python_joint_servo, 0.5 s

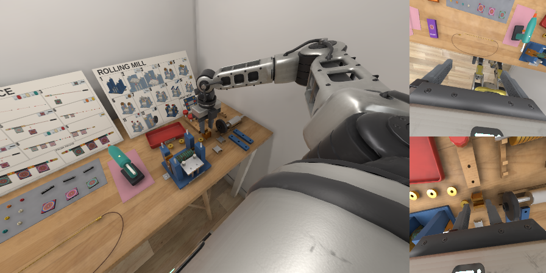R joints 95 64 -111 99 -91 73 35, 436 -343 57, 0 0 -100, 0 -100 0, 36. L joints 136 51 -102 111 -54 103 -119, 342 207 351, 0 0 -100, 0 -100 0, 110. Torso joints 388. Base. Head -40 46. Camera 102 -52 462, 53 -45 -72, -64 -77 0
right.servo_j([1.654, 1.122, -1.930, 1.728, -1.584, 1.281, 0.605])
right.gripper.move(0.036)
left.servo_j([2.381, 0.893, -1.779, 1.936, -0.946, 1.793, -2.080])
left.gripper.move(0.110)
torso.move(0.388)
base.move(0.000, 0.000, 0.000)
head.move(-0.699, 0.804)

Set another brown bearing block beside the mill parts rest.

right.servo_j([1.835, 1.076, -1.879, 1.898, -1.481, 1.460, 0.801])
left.servo_j([2.379, 0.895, -1.780, 1.939, -0.948, 1.790, -2.079])
torso.move(0.389)
